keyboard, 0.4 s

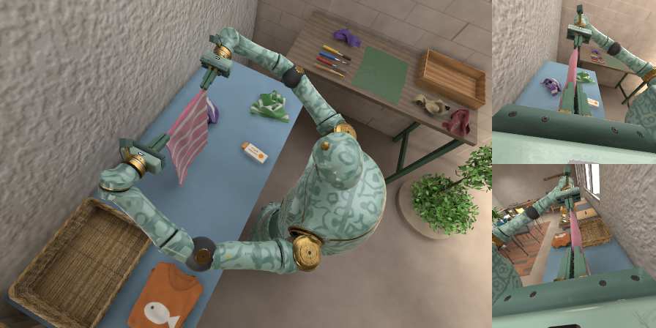R -70 676 629, -41 27 -87, -90 1 43, 4. L -179 674 397, 42 26 87, 90 0 -43, 4. Base. Camera 1148, 11 90 43, 99 -12 0

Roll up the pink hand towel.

R> x3 L> x4
